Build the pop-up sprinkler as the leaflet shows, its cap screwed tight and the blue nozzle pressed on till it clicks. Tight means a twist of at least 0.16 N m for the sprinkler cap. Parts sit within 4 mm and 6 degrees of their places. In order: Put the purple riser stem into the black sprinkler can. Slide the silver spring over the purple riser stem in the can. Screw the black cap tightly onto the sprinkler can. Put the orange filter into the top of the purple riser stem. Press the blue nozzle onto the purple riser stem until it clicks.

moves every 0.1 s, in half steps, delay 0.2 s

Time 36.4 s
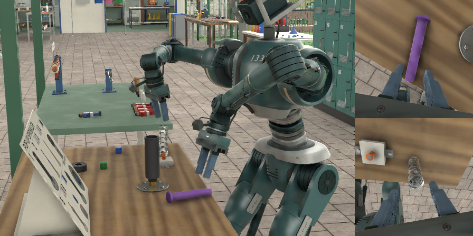C512 R483617786518598510451500587052e492561853 L517637673470594484452499588035e568547626

L500502500
L498516499e498522496
L497530498e499544492
L497540498e495544494
L496542499
L494538498
L492532497
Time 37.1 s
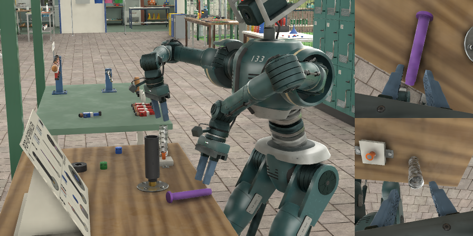C512 R483617786518598510451500587052e492561853 L517642673470594484452500588035e568554625

L494528495
L495524496e498526499
L498514499e502520497
L498504499
hold
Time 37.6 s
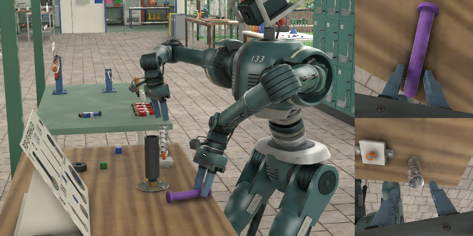C512 R483617786518598510451500587052e492561853 L515651672470594484452500588035e565560626

L500500500500500500482
hold
hold
hold
hold
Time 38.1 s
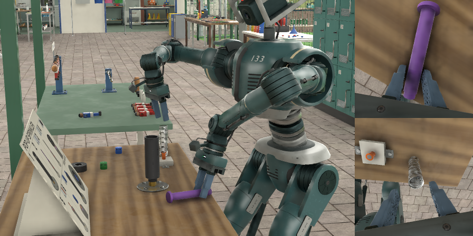C512 R483617786518598510451500587052e492561853 L515652672470594484452500588024e565561625

hold
L500500500500500500494
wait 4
L499484502501498498500
L499470502502496494500
L499462502507490488500
L499460504513484480500
L498460506517482475500
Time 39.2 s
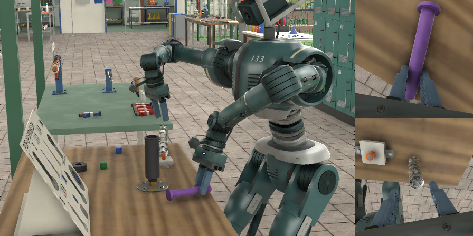C512 R483617786518598510451500587052e492561853 L515648672472595485451500587021e566559625

L496462505517480475500
L496464505520480475500
L496468505521480476500
L496470505521480476500
L495472504521480476500
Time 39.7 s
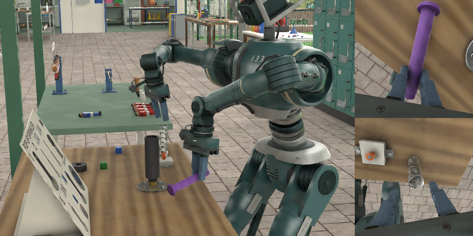C512 R483617786518598510451500587052e492561853 L514638673495600497437499577021e566553626

L495472504523480477500
L496474502523480480500
L494476501525480481500
L493478499525480481500
L493480499525480481500
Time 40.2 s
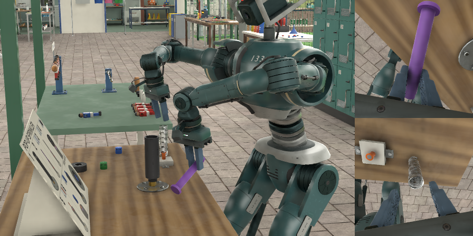C512 R483617786518598510451500587052e492561853 L513630674515597518423499564021e566555626

L493480499525480484500
L494482498527480485500
L495484496527482485500e505512496
L495488496527482485500
L492490497525482487500
